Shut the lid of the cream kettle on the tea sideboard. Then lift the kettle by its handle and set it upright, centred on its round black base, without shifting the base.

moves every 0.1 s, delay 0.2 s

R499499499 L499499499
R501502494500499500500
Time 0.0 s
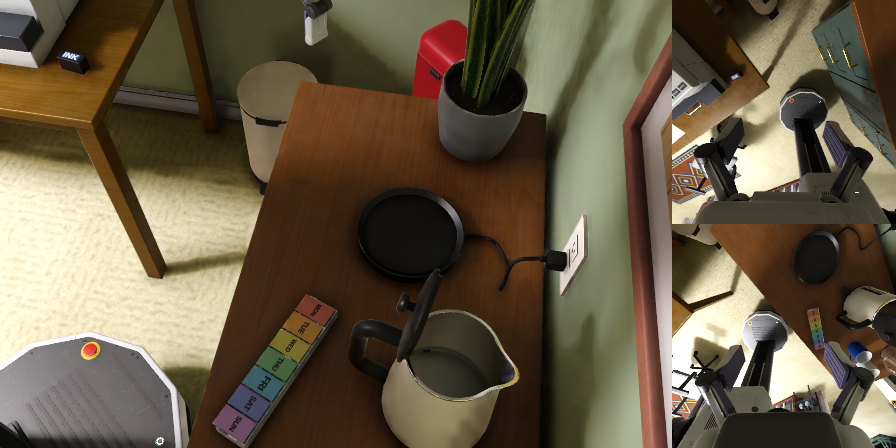C557 R485629404500600500568500427096e427570350 L400644495500600500568500427096e344571442

R504506487500498500500
R509511475500496500500
R515515464500495500479
R518519457500493500500
R519522453500493500460
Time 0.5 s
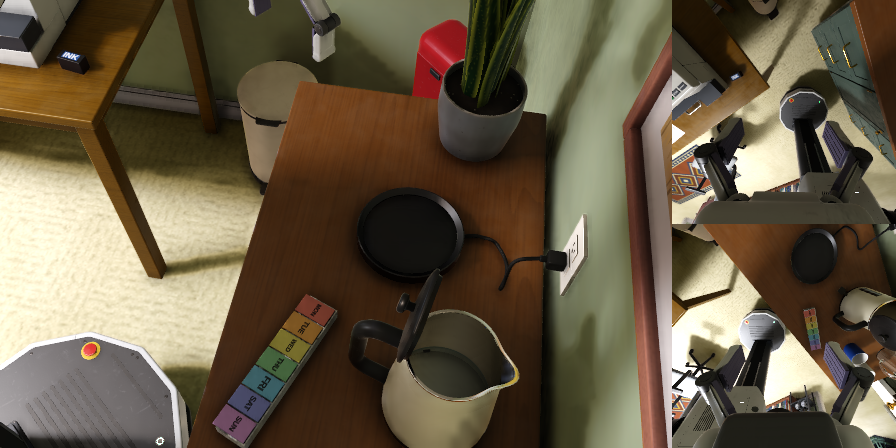C557 R488633396500600500571500430096e430569343 L400644495500600499568500427096e344571442

R519523452500492499467
R519523452500492499465
R518524452499492499500
R518525453499492499462
R518525454499493499500
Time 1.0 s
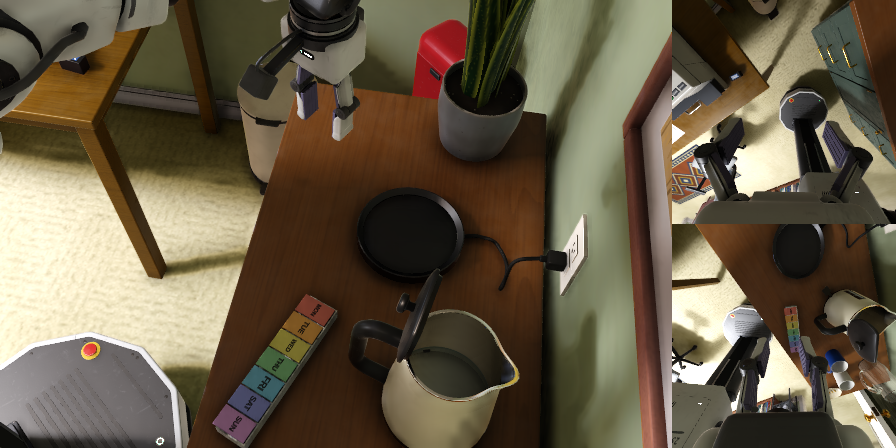C557 R498645373499600501580501440023e441571322 L400644495500600499568500427096e344571442

R517526453499492500500
R516527453499492500500
R515529453499492499500
R512530456499493499500
R509530460499493499500
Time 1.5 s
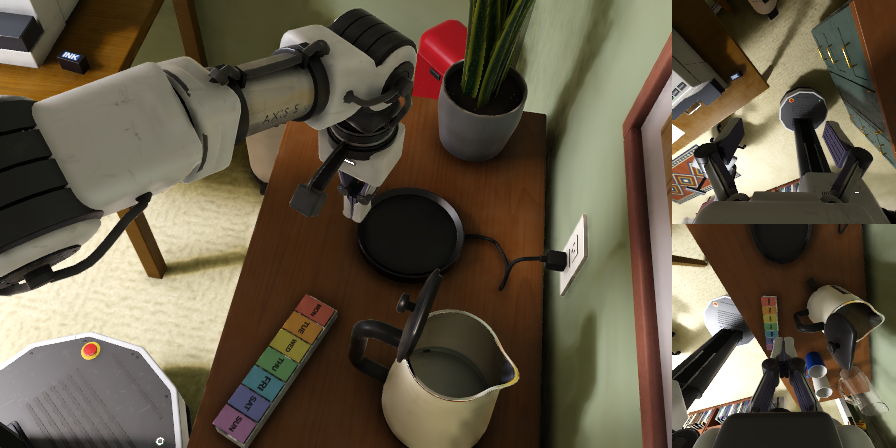C557 R507659351499600501587501451000e452582298 L400644495500600499568500427096e344571442

R505527469499494499500
R502521479498496499500
R499512489
R498504495
hold
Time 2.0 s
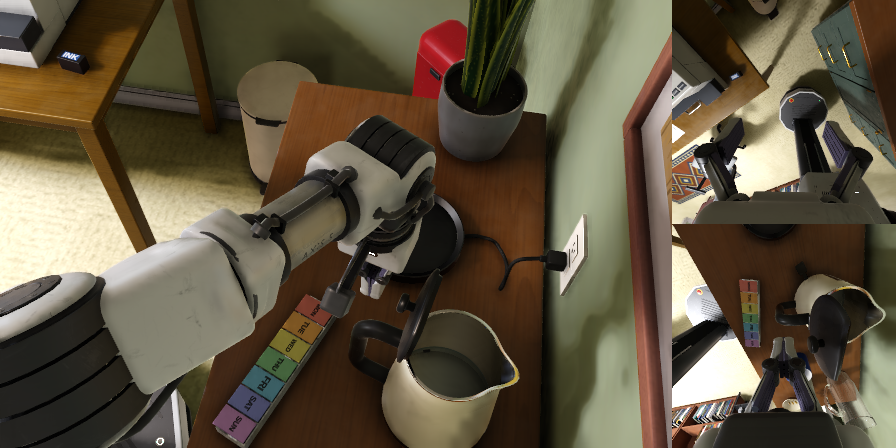C557 R511671338500600501591500458000e458595283 L400644494500600500568500427096e344571443

R498499499500500500500
hold
R500499499
R506501497
R513502495
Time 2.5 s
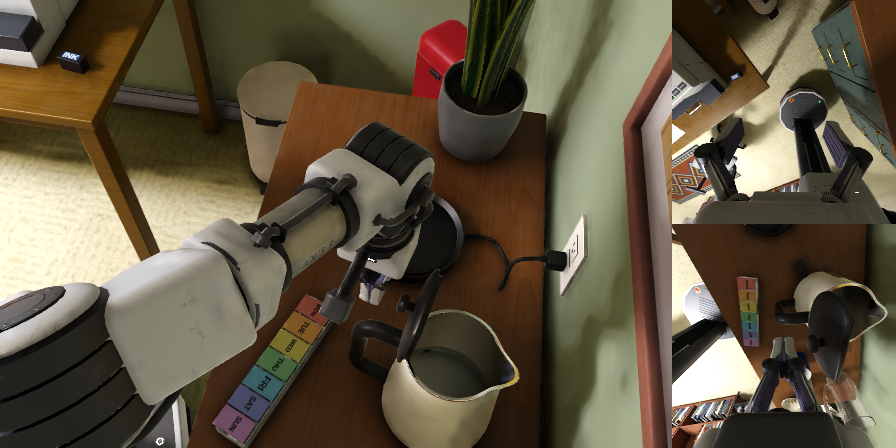C557 R511671337500600500591500458000e458595282 L400644495500600500568500427096e344571442

R519503492
R522501490
R525500488
R528500487
R529503487
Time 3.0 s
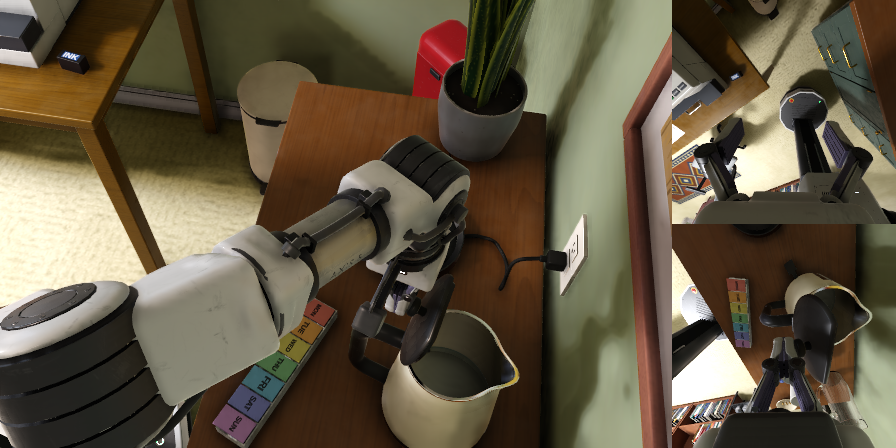C557 R520672333499600500591501458000e461598284 L400644495500600500568500427096e344571442

R529508487
R528513488
R525516489
R518516492
R512514494
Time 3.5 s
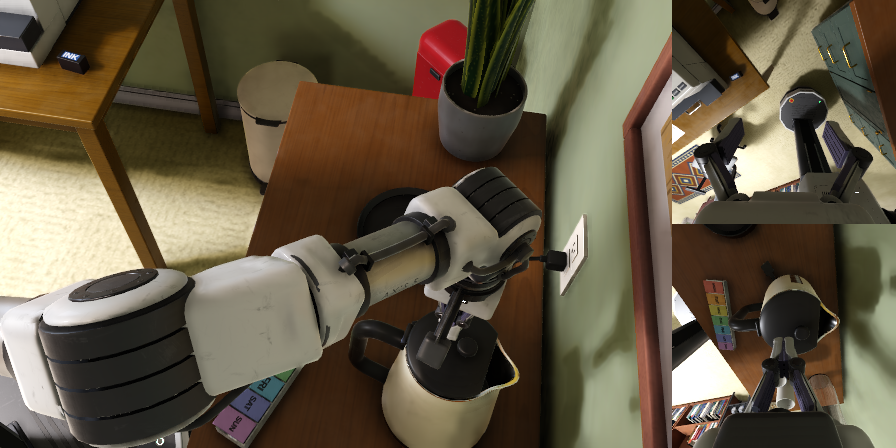C557 R535677328499600500591501458000e468603290 L400644495500600500568500427096e344571442

R506512496
R502511498
R500510499
R500510500
R500510500
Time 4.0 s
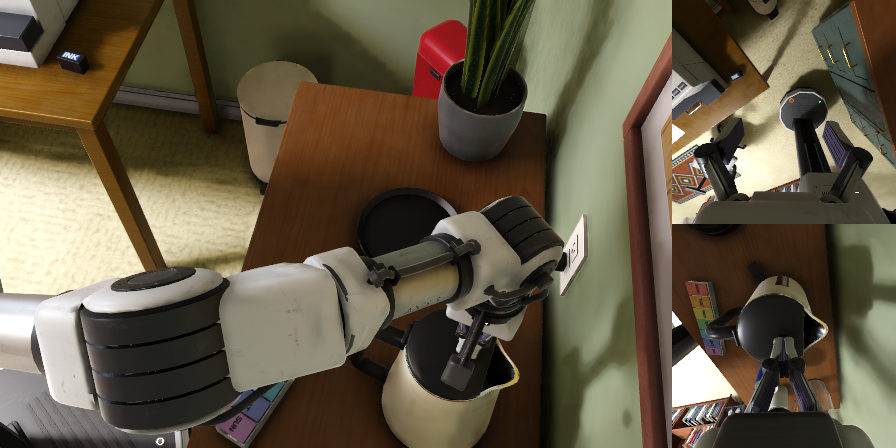C557 R539682326500600500591500458000e471606292 L400644495500600500568500427096e343571442

hold
hold
R500501500
R498493501499500501515
R488487512496500502500
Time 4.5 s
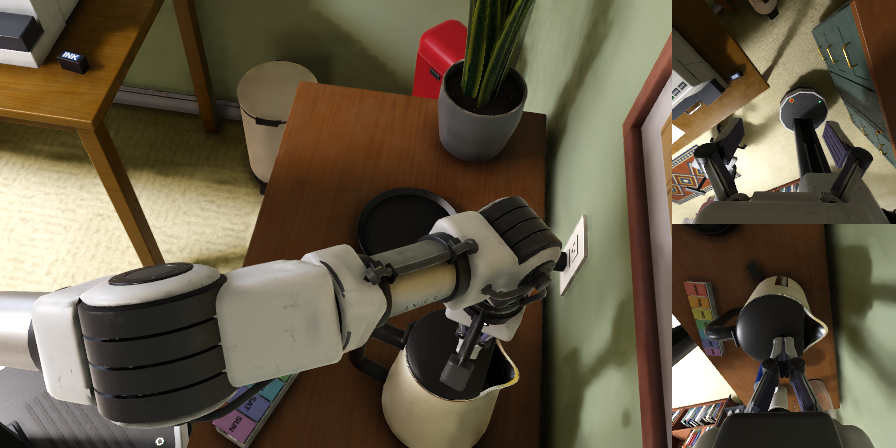C557 R539682326500600500591500458000e471606293 L400644495500600499568500427096e344571443

R474484524493500504540
R463489535490500506529
R461498538489499506500
R463509540488499507500
R466516537489500507500
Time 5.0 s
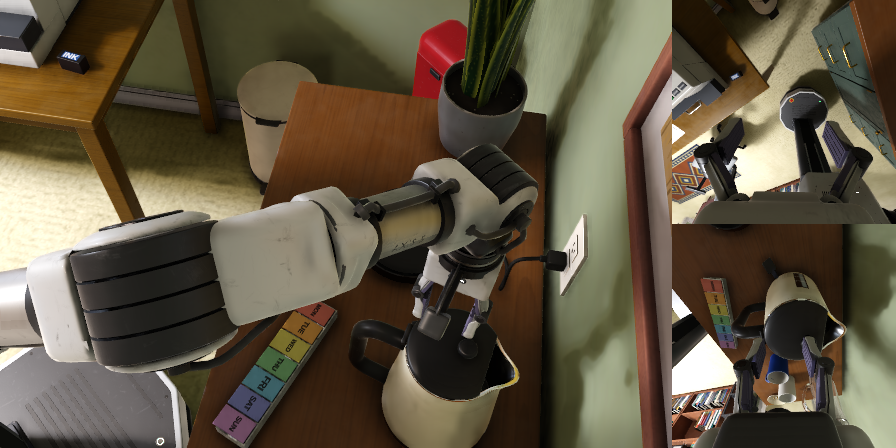C557 R528679337494599488591501459048e469598304 L400644495500600500568500427096e343571443

R470523532490500507500
R473527524491500506500
R481525514493500505500
R488519506495500504500
R495510501
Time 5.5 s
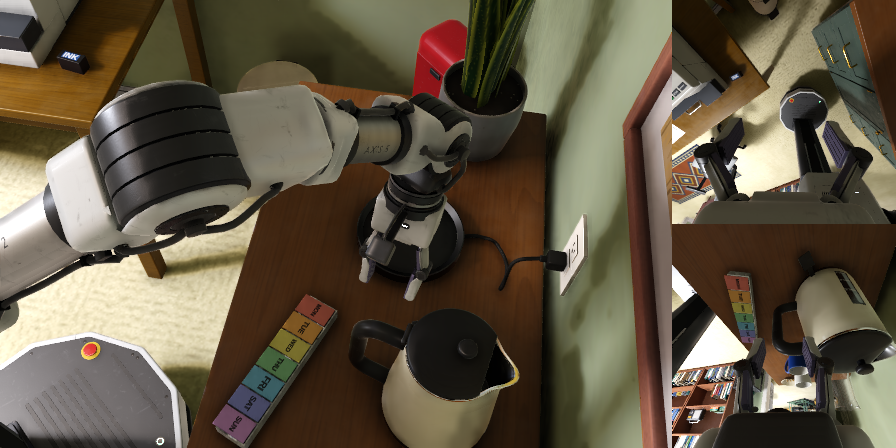C557 R515690351484594470591502459048e469597326 L401644495500600500568500427096e344571442

hold
hold
hold
hold
R498499500
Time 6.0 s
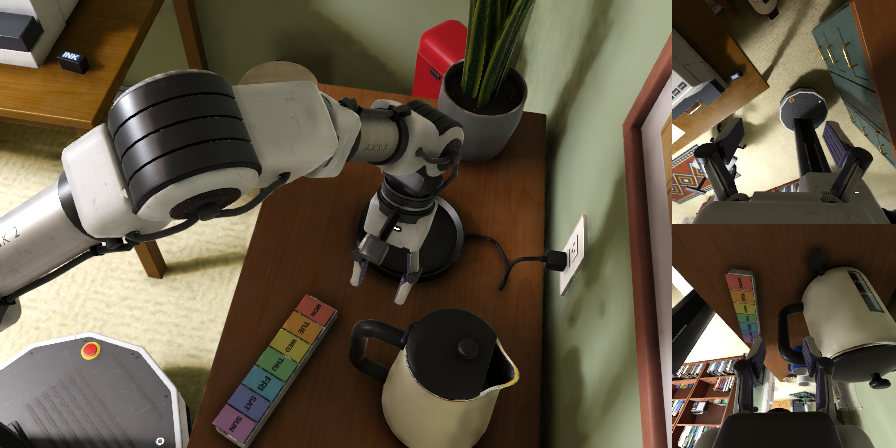C557 R514692351482593469591504459048e470598328 L400644495500600500568500427096e343571442

R498500499
R496507497497500501500
R494516493495500502500
R492526488492500503500
R491531485490500504500
R490530483492500503500
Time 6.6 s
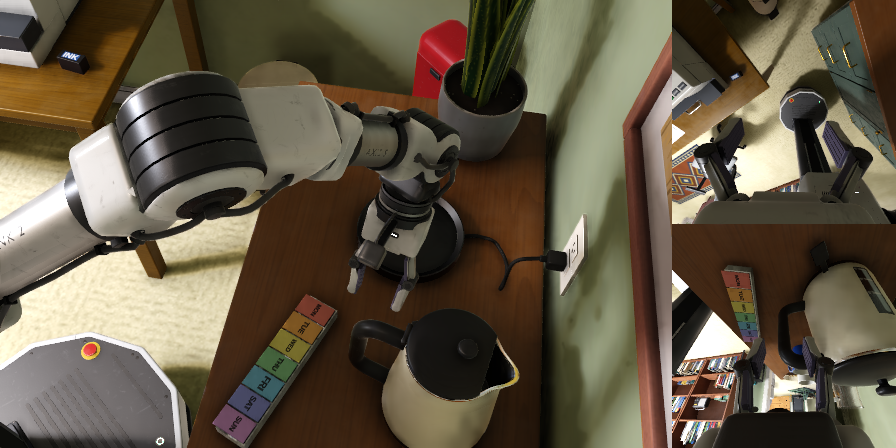C557 R513698349480591463591503459048e472601330 L400644495500600500568500427096e344571442

R490526483495499502500
R489522483
R490519484499500500500
R491516486
R494512490
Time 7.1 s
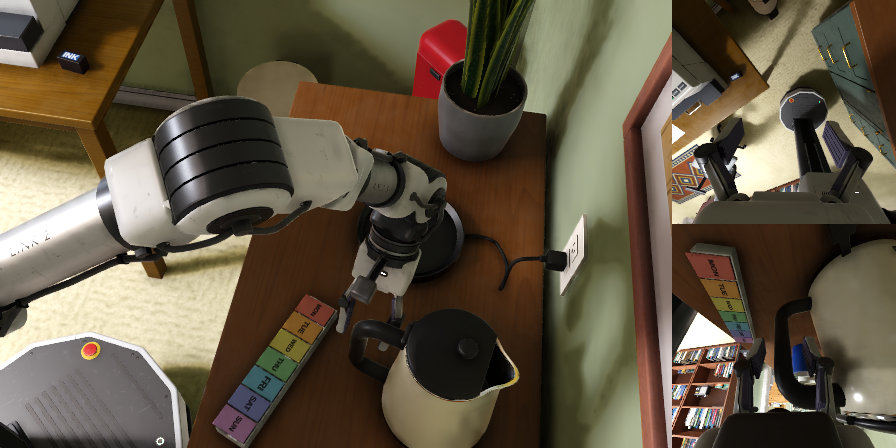C557 R508711341477587456591503459048e476608330 L400644495500600500568500427096e343571442

R496506494
R497501498
hold
R498499500500500500460
R499499500500500500460
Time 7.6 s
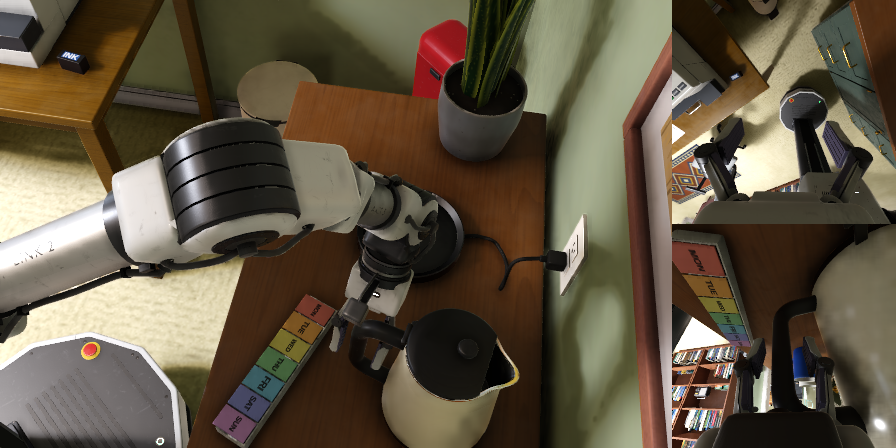C557 R507715338477587456591503459048e477610328 L400644495500600500568500427096e343571442

R499499500500500500460
R499499500500500500465
hold
hold
hold
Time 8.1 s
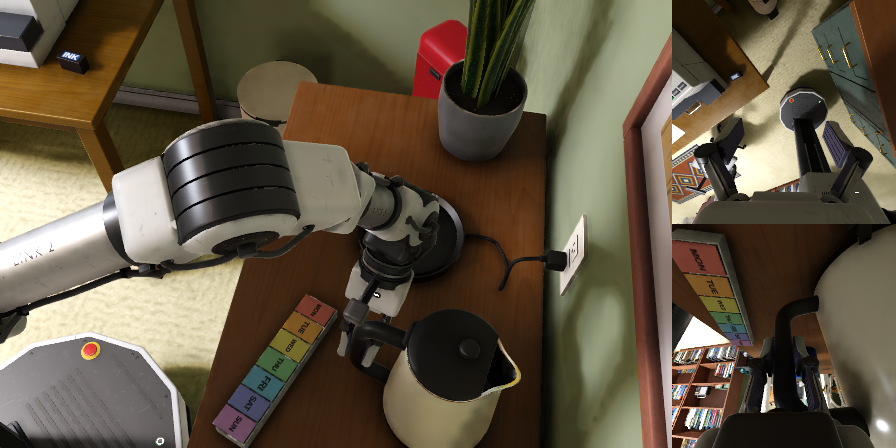C557 R507715338476587456591504459023e478610328 L400644495500600500568500427096e344571442

hold
hold
R499491500
R499481501
R498469508499499498500
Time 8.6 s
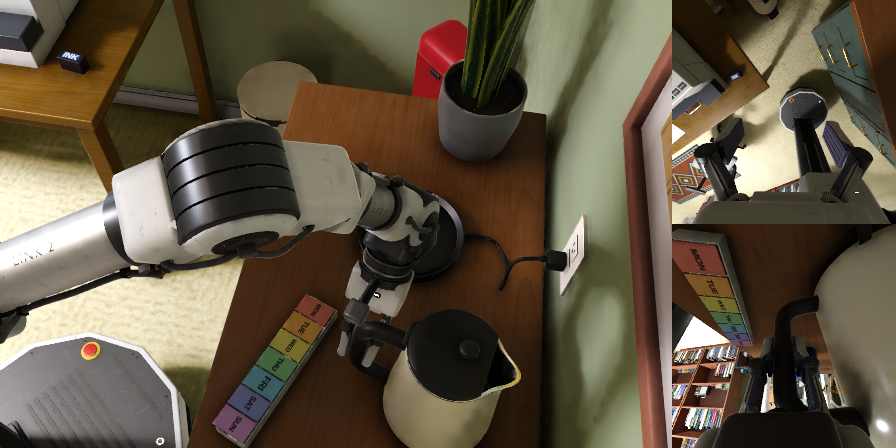C557 R507715338476587456591504459023e478610327 L400644495500600500568500427096e344571442

R497462518498498496500
R495460534497497495500
R495467546498496495500
R495479553498495494500
R495488553498495495500
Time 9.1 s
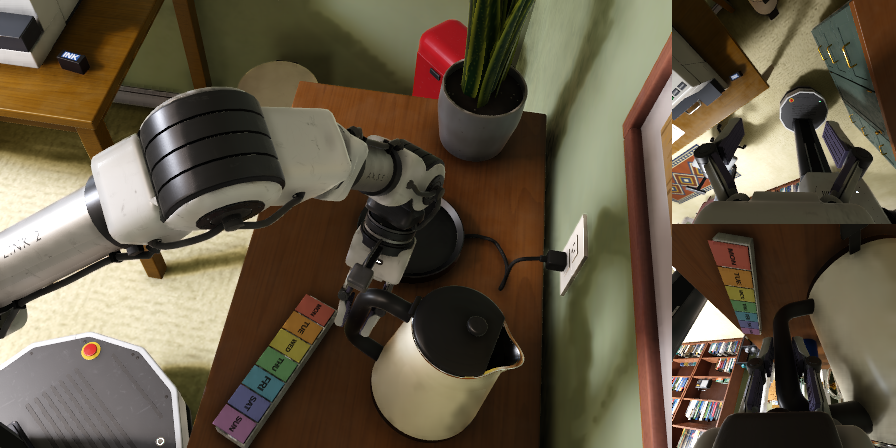C557 R506701349475586457592508462025e472602335 L400643494500600500568500427096e343571442

R496492553498495495500
R495493553498495495500
R494495554499495494500
R493495555499495494500
R494496554499496495500
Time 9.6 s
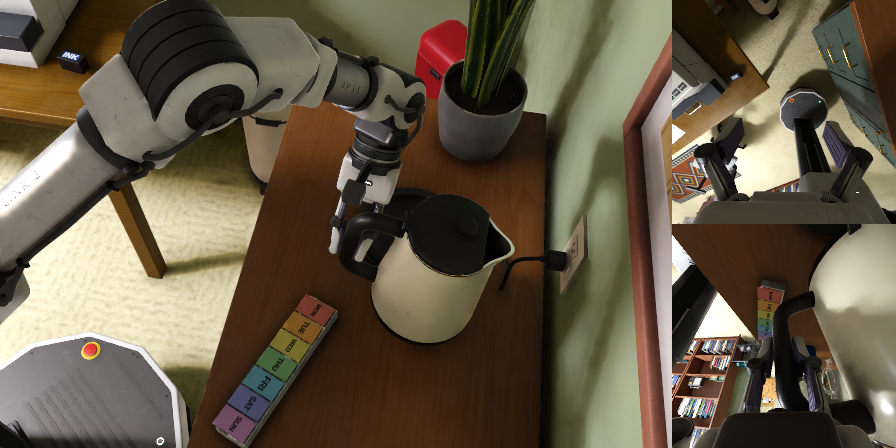C557 R504699374479586454595507470026e464604359 L401644495500600500568500427096e343571442

R495497553499496495500
R495499548500496495500
R496500542500496494500
R497499532500497494500
R497498522
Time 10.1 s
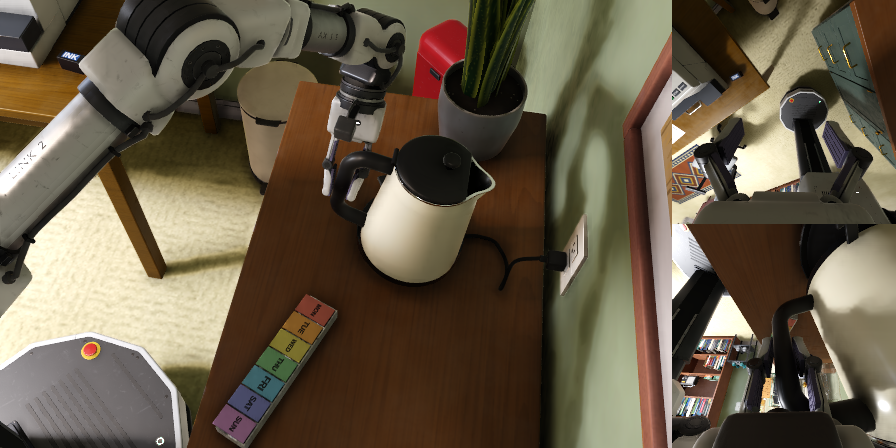C557 R501700398482586452597508477026e459615377 L401644495500600500568500427096e343571442

R498497511
hold
R500495500499500495500
hold
R499495500499500494500
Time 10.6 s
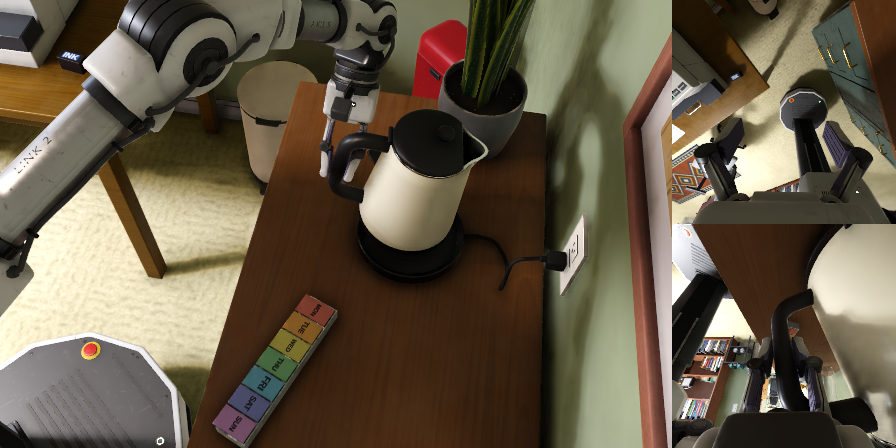C557 R501700404483586452597507478027e457618381 L400644495500600499568500427096e343571442

R499495500500500493500
R499494500499500492500
hold
hold
hold
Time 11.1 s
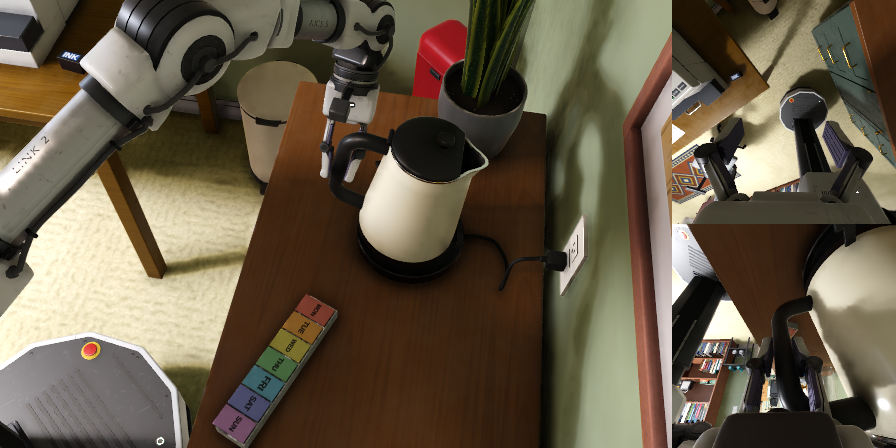C557 R501700404486587452598504478027e456617381 L400644495500600499568500427096e343571442

R499495500499500494500
R499496500
R497499500499500492500
R496502500499500491500
R496504500500500490500
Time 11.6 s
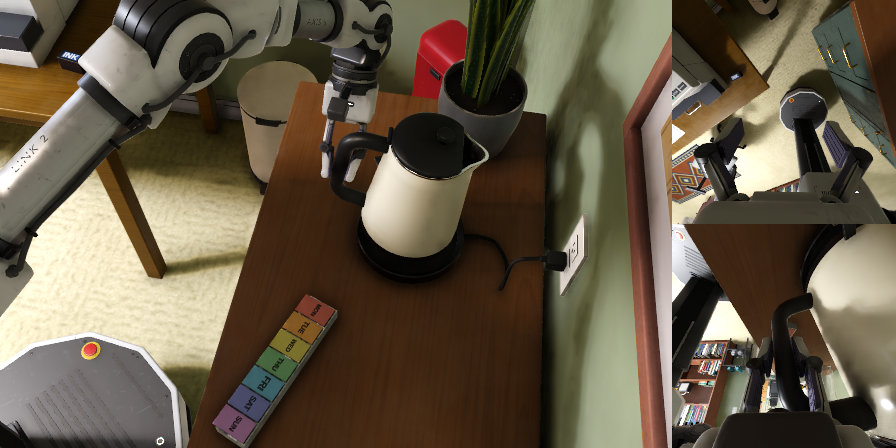C557 R501701404487587452598502478027e456617381 L401644495500600499568500427096e343571442

R497504500500500490500
R498505500499500491500
R498504500499500492500
R498501500499500493500
hold
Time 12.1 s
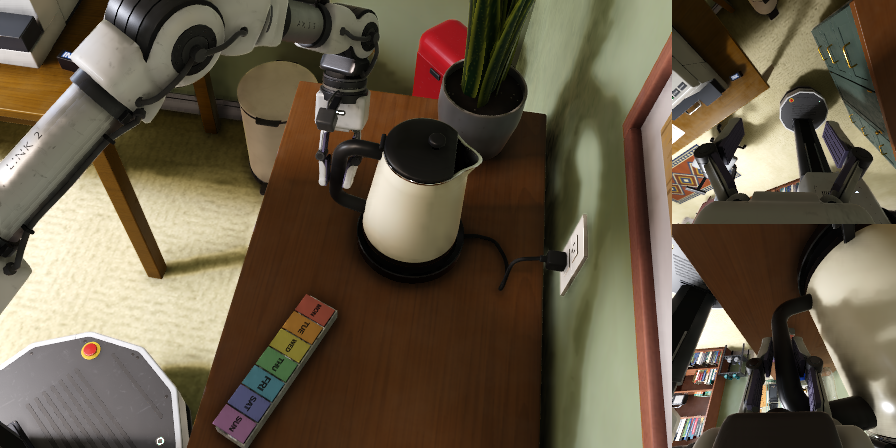C557 R500706404494588452597495478027e454616382 L400644495500600499568500427096e343571442

hold
hold
R499495500
hold
R499495500
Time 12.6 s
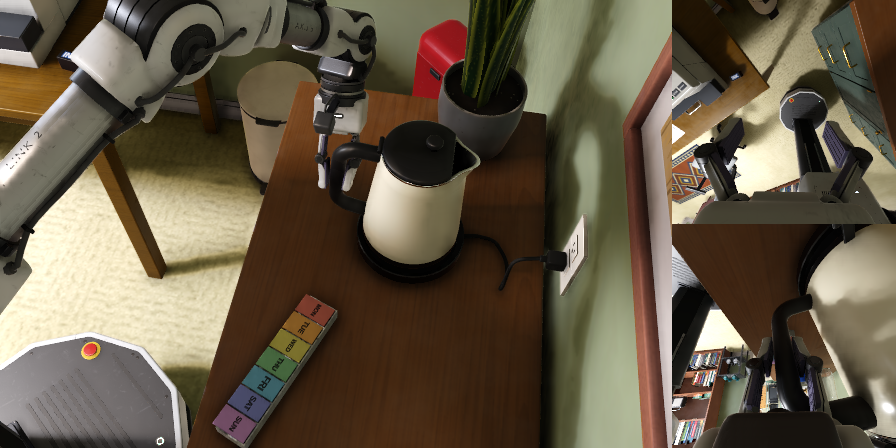C557 R500706404494588452597494478027e454616382 L400644495500600499568500427096e343571442

R498494499
R498493499
hold
hold
hold
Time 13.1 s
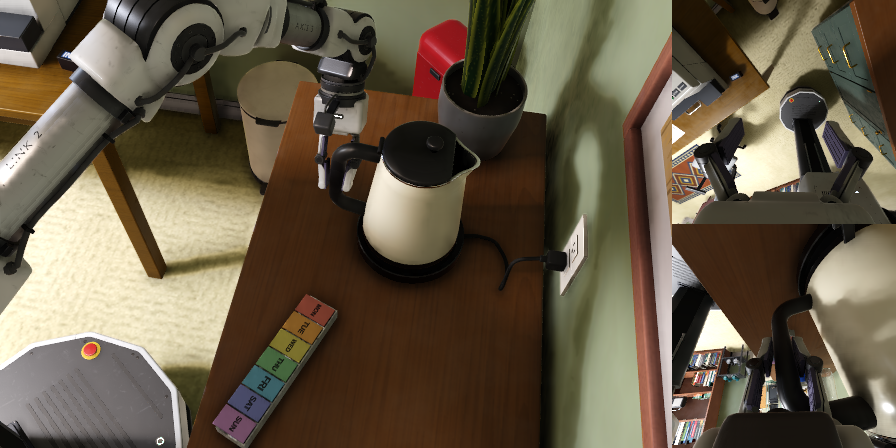C557 R500706404495588452597494478027e454615382 L400644495500600499568500427096e343571442

R499499501499500494500
R499503502
R499505502
R499503502
R500502501
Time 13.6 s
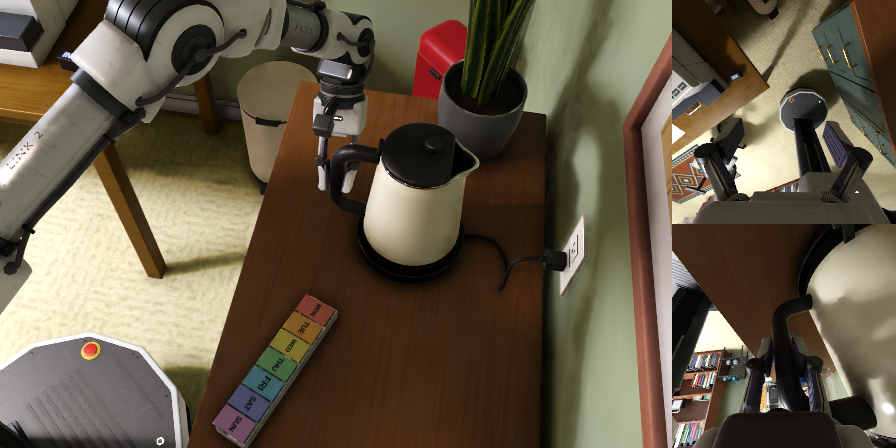C557 R500709404495588452597494478027e454617383 L400644495500600499568500427096e343571442

R499501500
R499499500
hold
R499497500500500496500
hold
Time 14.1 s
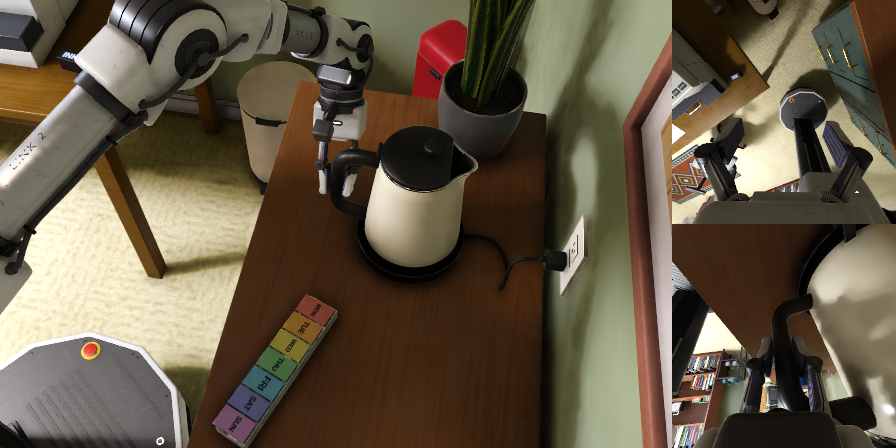C557 R500711404496588452597492478027e455619384 L400644495500600500568500427096e343571442

hold
hold
R499500499500500503520
R498499499499500505500
R498499498499500506500
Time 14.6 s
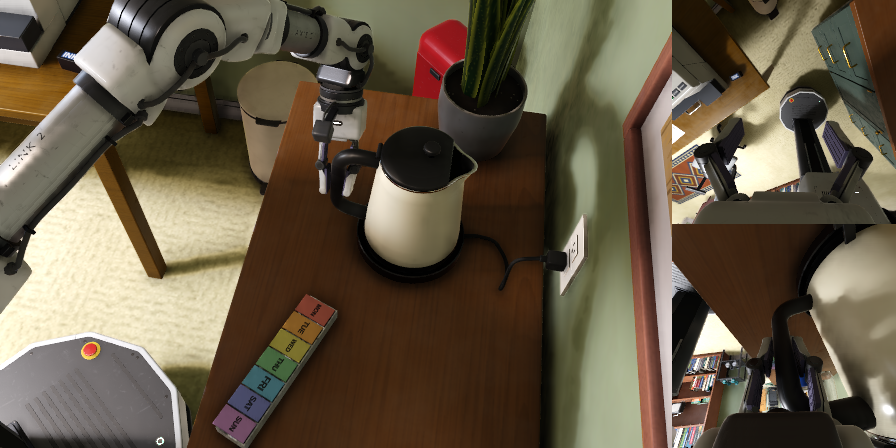C557 R500710405494588453597495478026e455619383 L400644495500600499568500427096e343571442

R498497499498500506500
R500493504499500505500
R502487510
R502481515502500499500
R502477518504500499500
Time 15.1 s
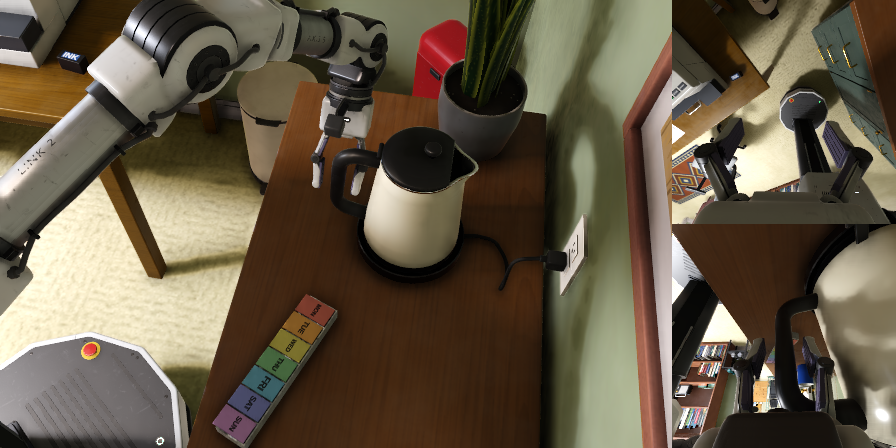C557 R500708406486587452598503478048e457623383 L400644495500600499568500427096e343571442

R500474520507500498500
R498473521509500498500
R489472520510500498500
R480473519510500498500
R471476516510500498500
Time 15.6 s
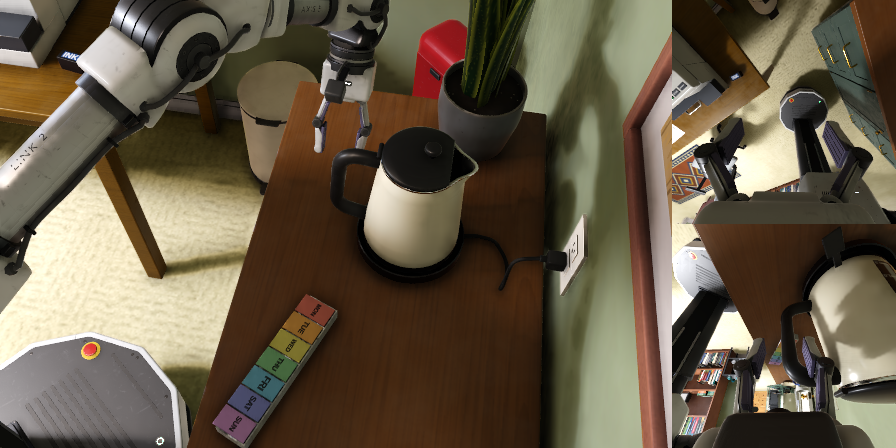C557 R500696416489592462598503479048e454618384 L400644495500600499568500427096e343571442

R467480512510500498500
R470485507
R478490503503500500500
R489496501
hold
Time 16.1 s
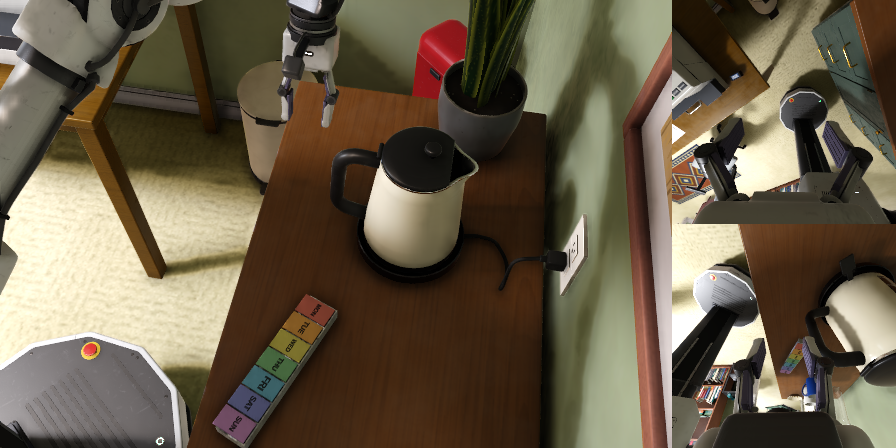C557 R486688422492596473598503480048e442602383 L400644495500600499568500427096e343571442

R500500499
hold
hold
hold
hold
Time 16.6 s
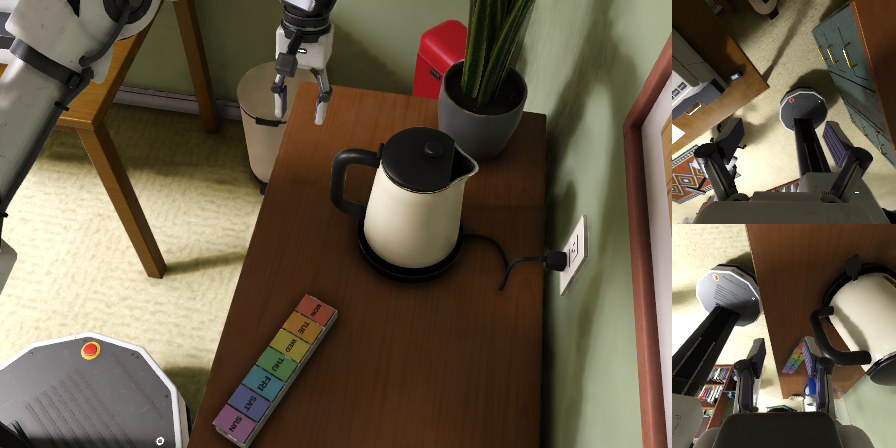C557 R486688422491596474598503479048e441602383 L400644495500600499568500427096e343571442

hold
hold
hold
hold
hold
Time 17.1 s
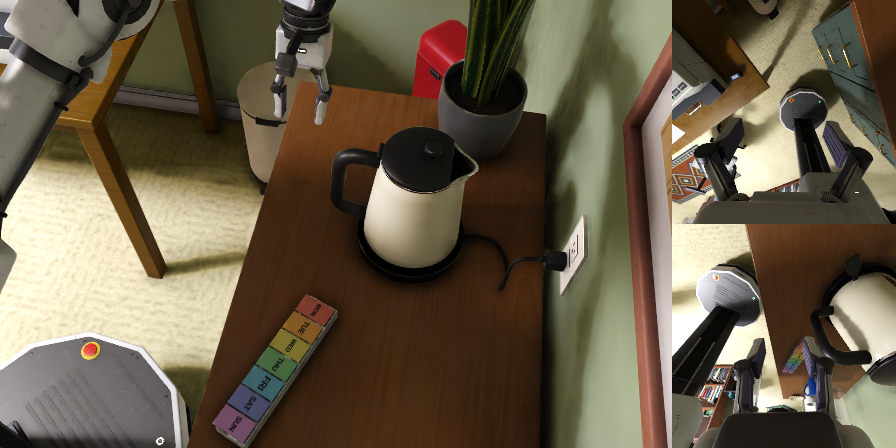C557 R486688422491596474598503479048e442602383 L400644495500600499568500427096e343571442

hold
hold
hold
hold
hold
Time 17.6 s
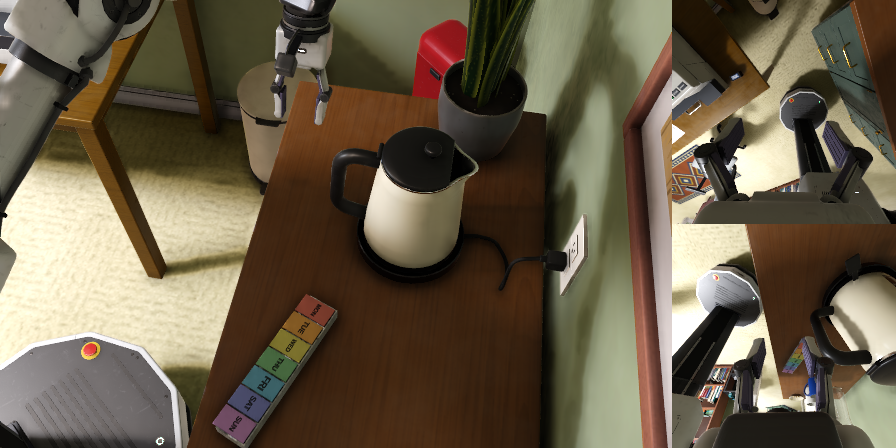C557 R486688422491596474598503479048e442602383 L400644495500600499568500427096e343571442

done
